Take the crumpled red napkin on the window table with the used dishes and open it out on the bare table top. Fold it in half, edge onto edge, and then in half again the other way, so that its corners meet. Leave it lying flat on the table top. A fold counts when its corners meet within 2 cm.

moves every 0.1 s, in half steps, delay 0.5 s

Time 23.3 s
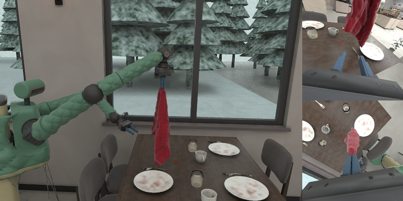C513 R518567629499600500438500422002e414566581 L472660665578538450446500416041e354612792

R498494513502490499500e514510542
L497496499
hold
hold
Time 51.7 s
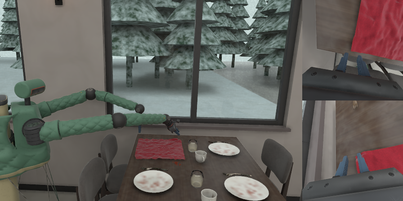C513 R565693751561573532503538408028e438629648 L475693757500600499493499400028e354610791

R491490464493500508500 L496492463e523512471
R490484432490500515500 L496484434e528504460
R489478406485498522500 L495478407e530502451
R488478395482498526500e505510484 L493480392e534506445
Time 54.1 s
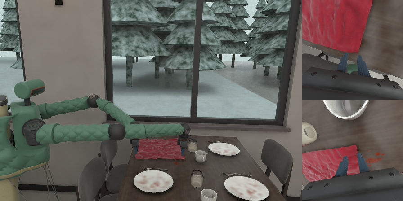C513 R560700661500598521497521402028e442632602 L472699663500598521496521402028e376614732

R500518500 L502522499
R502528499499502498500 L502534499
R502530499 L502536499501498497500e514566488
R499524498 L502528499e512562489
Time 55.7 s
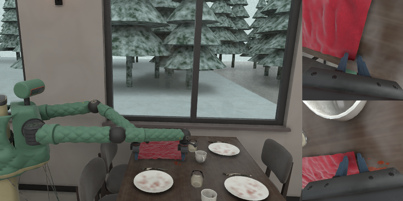C513 R562711661501598520496520402028e442639605 L473711663501598520497520402027e378625732

L499506507502500499494
hold
hold
hold
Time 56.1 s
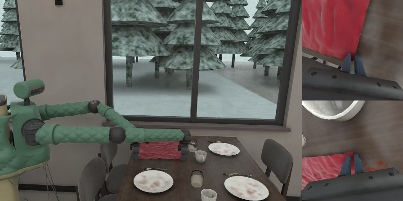C513 R562711660501598520496520402011e442639606 L473711662501598520497520402012e379625731

R494502506
hold
hold
hold
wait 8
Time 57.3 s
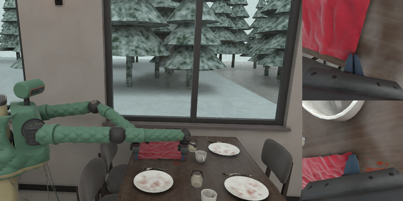C513 R562712660501598520496520402000e442639606 L473712662501598521497521402004e379626731

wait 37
R494490506497500499500
R494478506491500500528
R494474501488500500500
R493476499488500500500
R494482497488500500500 L499504507
R496486500488500500500
hold
R494494501 L498504505
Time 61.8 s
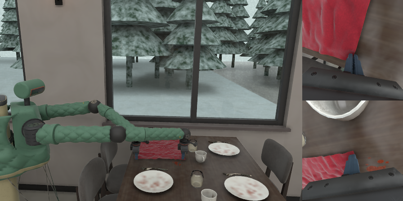C513 R561709662500599514496514401008e442637608 L473712662501598520497520402004e378625731

hold
hold
L498504505
hold
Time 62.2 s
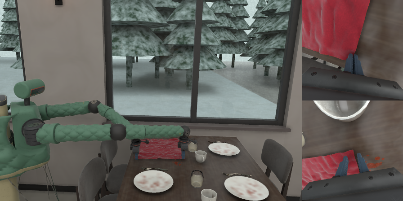C513 R562707661500600507496507400028e442636612 L473712662501598520497520402004e378625731

hold
hold
hold
R495496498
hold
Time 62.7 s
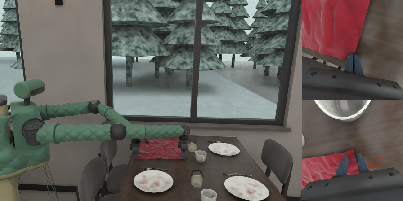C513 R562707661500600507496507400028e442636612 L473712662501598521497521402004e378625731

hold
R495494498
hold
R496502500
R496512502
R496520502498500501500
R496516500
R493510499
R492502498
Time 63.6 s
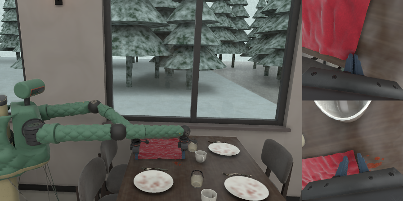C513 R562708661500600507496507400028e442637613 L473712662501598520497521402004e378625731

R492502498
hold
hold
R492502498500500500491
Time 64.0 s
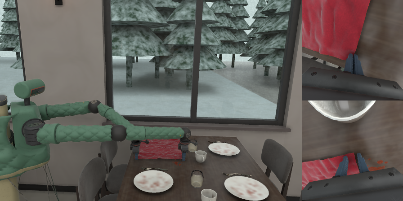C513 R563712661500600507496507400028e443640616 L473712662501598520497520402004e378625731

hold
hold
hold
R492502502502500499492
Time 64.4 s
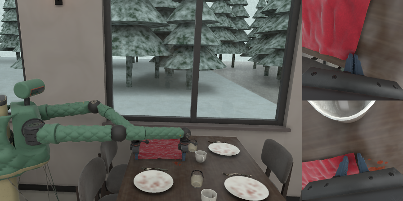C513 R563712661500600506496506400028e443640617 L473712662501598520497520402004e378625731

hold
hold
hold
R492502502500500500494
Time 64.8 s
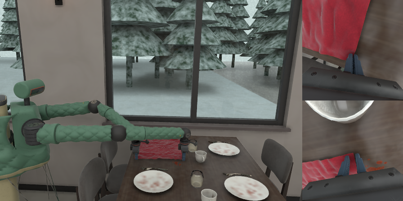C513 R563712661500600506496506400019e443640616 L473712662501598521497521402004e378626731

R492502502500500500494
hold
hold
hold
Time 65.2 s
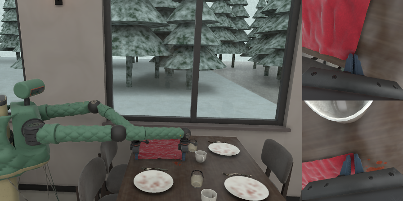C513 R563712661500600506496506400011e443640616 L473712662501598521497521402004e379626731

R491502500500500500490
hold
hold
hold
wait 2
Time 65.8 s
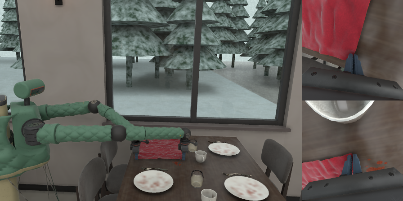C513 R563712661500600507496507400005e443640616 L473712662501598520497520402004e378626731

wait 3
R493486504502500495500 L498490508497500499500
R493472508502500487500e501488493 L497474511496500500500
R496460509503500485500e499480489 L497462511495500498500e499498507
R496450509503500485500 L496454509495500498500e499488503
R495450507502500487500 L496452509495500498500
R494466506502500487500 L493470504496500500500
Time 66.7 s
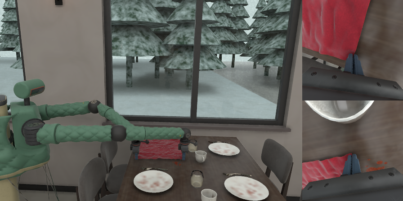C513 R563712661500600507496507400002e443639614 L473712662501598520497520402004e378625732

R497480506 L498482505496500500500
L499492503
R496496502
hold
